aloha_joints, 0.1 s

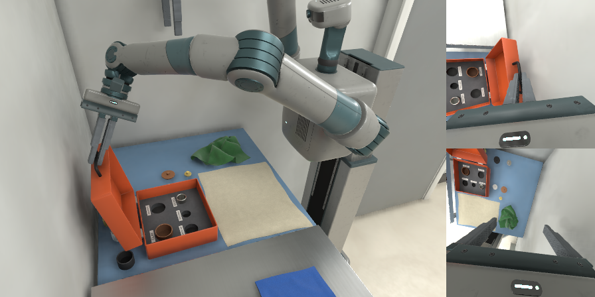R joints 166 -17 146 82 22 95 146, 504 -279 514, 0 0 -100, 9 -100 0, 128. L joints 126 6 -126 70 -79 79 -30, 787 124 297, 42 36 -83, 89 2 46, 8. Torso joints 656. Base. Camera 673 789 749, -26 -78 -57, -95 31 2
[2.207, 0.110, -2.207, 1.225, -1.378, 1.371, -0.518, 0.06, 2.891, -0.302, 2.556, 1.428, 0.391, 1.652, 2.552, 1.00, 0.656, 0.000, 0.000, 0.000]

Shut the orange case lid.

[2.272, 0.149, -2.202, 1.387, -1.389, 1.364, -0.410, 0.06, 2.891, -0.302, 2.556, 1.427, 0.391, 1.652, 2.552, 1.00, 0.656, 0.000, 0.000, 0.000]
